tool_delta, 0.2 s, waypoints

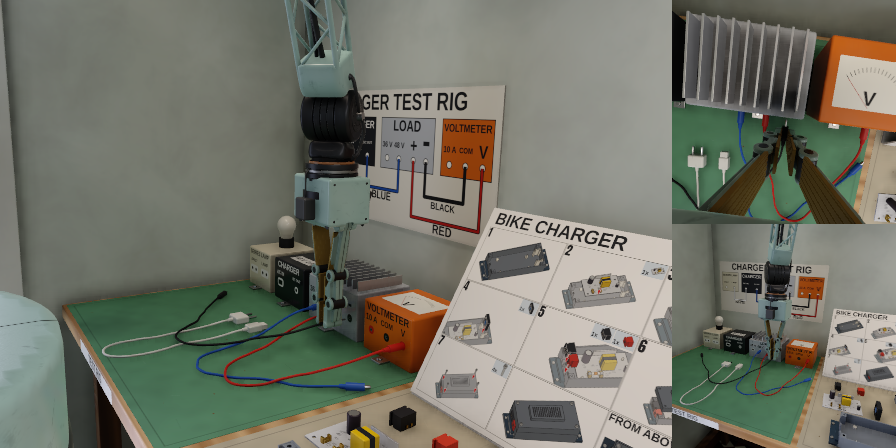R -4 340 1001, 0 100 0, 54 0 -84, 10. Camera 398, 0 18 98, 100 -2 0

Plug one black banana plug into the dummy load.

R507500500500500500490
